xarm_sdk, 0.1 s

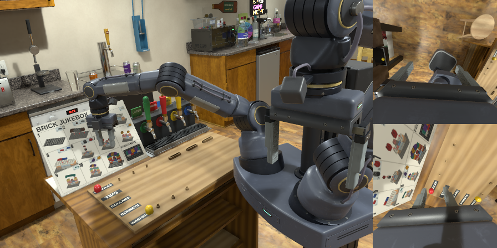R 576 -443 185, 0 0 -100, -77 64 0, 42. L 331 370 429, 0 0 -100, 42 -91 0, 110. Base. Camera 630 677 674, -31 -87 -38, -93 36 -8
right.set_servo_cartesian([575.6, -442.7, 185.4, 179.9, -0.3, -129.7])
right.set_gripper_position(324)
left.set_servo_cartesian([331.0, 370.0, 428.6, 179.9, 0.2, 25.1])
left.set_gripper_position(850)
base.move(0.0, 0.0, 0.0)

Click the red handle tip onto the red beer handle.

right.set_servo_cartesian([618.3, -415.5, 147.6, 180.3, -0.2, -128.3])
left.set_servo_cartesian([331.2, 370.1, 428.4, 179.9, 0.2, 25.1])
base.move(0.0, -0.1, 0.0)
